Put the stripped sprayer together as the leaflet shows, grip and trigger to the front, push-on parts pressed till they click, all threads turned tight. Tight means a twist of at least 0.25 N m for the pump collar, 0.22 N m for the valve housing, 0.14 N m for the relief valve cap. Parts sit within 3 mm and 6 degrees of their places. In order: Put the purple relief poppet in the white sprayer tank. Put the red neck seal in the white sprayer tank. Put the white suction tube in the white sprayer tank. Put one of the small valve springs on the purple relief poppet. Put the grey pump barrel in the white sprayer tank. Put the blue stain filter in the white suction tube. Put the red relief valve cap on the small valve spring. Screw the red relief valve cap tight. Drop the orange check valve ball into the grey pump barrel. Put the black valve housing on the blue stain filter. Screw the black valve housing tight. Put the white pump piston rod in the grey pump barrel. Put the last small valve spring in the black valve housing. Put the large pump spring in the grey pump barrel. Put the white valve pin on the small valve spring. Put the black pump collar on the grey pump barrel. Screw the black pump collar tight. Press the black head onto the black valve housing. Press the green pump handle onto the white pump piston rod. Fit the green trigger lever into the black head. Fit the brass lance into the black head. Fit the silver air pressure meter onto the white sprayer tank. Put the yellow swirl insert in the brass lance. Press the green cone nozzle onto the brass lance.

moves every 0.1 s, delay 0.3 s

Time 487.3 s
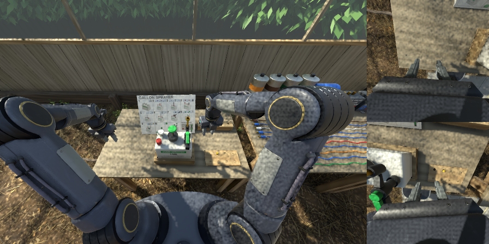C549 R533646348500600499598500518036e552541287 L392655344500600500600500500044e412548285 E500549

R527549495500507500500
R527548495500507500500
R526547496501506500500
R523541496501504500500
R517531497500503500500
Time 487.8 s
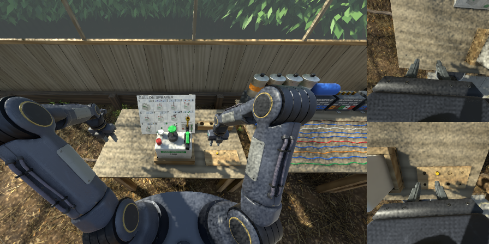C549 R546672346500600499600500505036e553549300 L392655344500600500600500500044e412548285 E500549

R510518498
R504507499
hold
hold
hold
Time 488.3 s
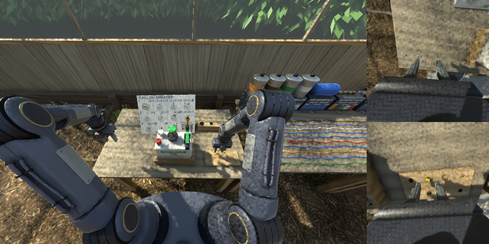C549 R555689344500600499600500499036e557560311 L392655344500600500600500500044e412548285 E500549

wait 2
R500510500501499500500
R499519501
R499520501
R500513500
R500506499
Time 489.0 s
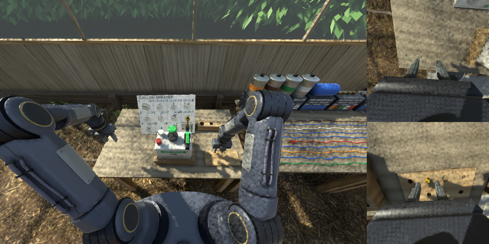C549 R555692345500600500600500500036e557561312 L392655344500600500600500500044e412548285 E500549

R500501499
hold
R501500499500500501473
hold
hold
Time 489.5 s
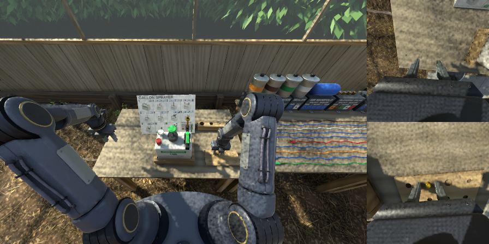C549 R555697345500600500600500500036e556565316 L392655344500600500600500500044e412548285 E500549

hold
hold
hold
hold
R500499499501500500497
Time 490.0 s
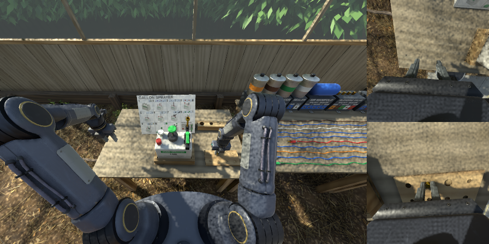C549 R555697345500600500600500500013e557566316 L392655344500600500600500500044e412548285 E500549

R500499499501500500497
R500499499500500500497
R500500500500500500505
hold
hold
hold
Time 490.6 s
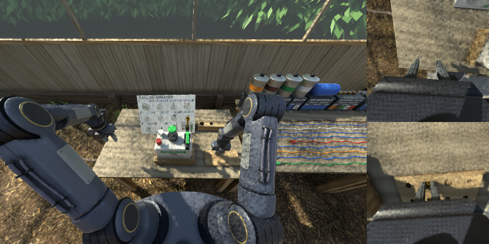C549 R555697345500600501600500500013e557565316 L392655344500600500600500500044e412548285 E500549

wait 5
R497489500
R494476501
R485462503500500500500
R480454504
R476450505
R476450506
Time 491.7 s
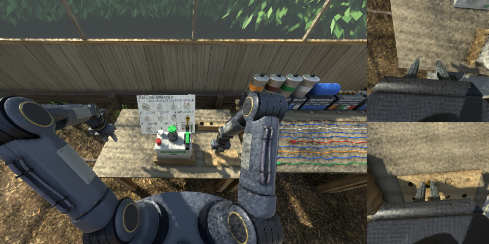C549 R554693345500600501600500500012e556562313 L392655344500600500600500500044e412548285 E500549

R475450506
R476451506
R476450506
R476450506
R476450506
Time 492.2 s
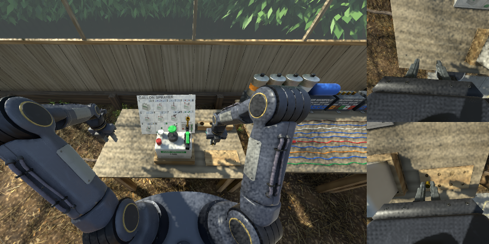C549 R542667349500600501600500499012e551548299 L392655344500600500600500500044e412548285 E500549

R475450506e492491484
R474450506
R473451506
R473452507
R472455507
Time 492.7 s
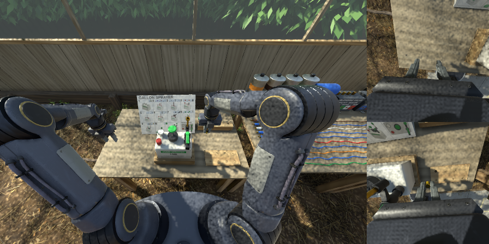C549 R529641352500600501600500499012e548541288 L392655344500600500600500500044e412548285 E500549

R468459508
R466467508
R469484508
R476500506501500500500
R486505503
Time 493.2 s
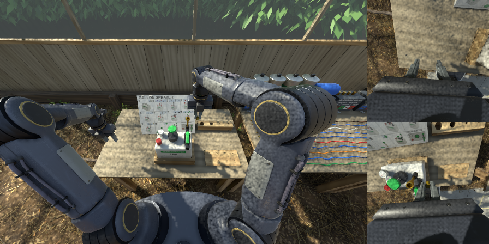C549 R513617356500600501600500499012e543540285 L392655344500600500600500500044e412548285 E500549

R494502501
hold
hold
hold
hold
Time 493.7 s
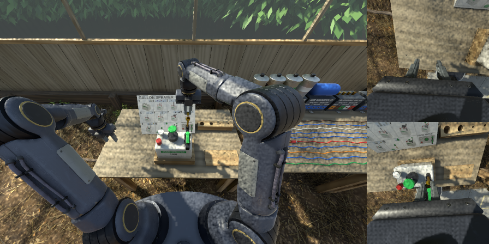C549 R502613359500600501600500499012e536542289 L392655344500600500600500500044e412548285 E500549

hold
hold
hold
R502499499
hold
hold
hold
R501500498
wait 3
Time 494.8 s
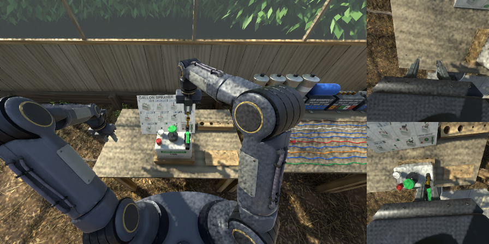C549 R502613359500600501600500499012e536542289 L392655344500600500600500500044e412548285 E500549

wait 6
R502502493
R503505488499500500500
R502505490
R501504495
R501504498
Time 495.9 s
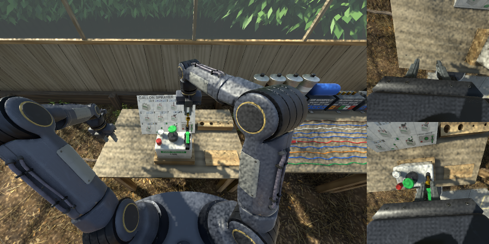C549 R503614358500600501600500499012e537542288 L392655344500600500600500500044e412548285 E500549

R501505499
R501504499
hold
hold
hold
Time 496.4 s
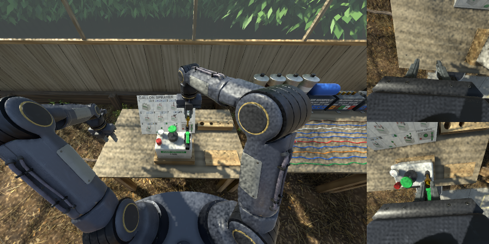C549 R503617356500600500600500499012e537541287 L392655344500600500600500500044e412548285 E500549

R501501499
R501503499500500501512
hold
hold
hold
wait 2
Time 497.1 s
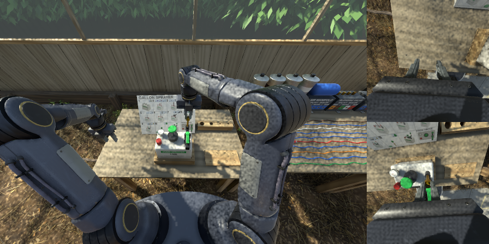C549 R503618356500600500600500499012e537542287 L392655344500600500600500500044e412548285 E500549

hold
hold
R513489497 L500482502511504489516
R525479496 L500464506522509477500
R539479492 L497452506528511473500
R547488492 L498451507529511473500
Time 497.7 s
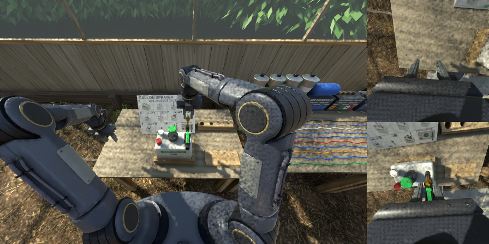C549 R503618356500600500600500499024e537542287 L392655344500600500600500500044e412548285 E500549

R552494492 L498449508529511472500
R553497492 L498448508530512472500
R552498492 L497448506530512472500
R552498492 L496447504529511472500
R552498491 L496447502528511472500
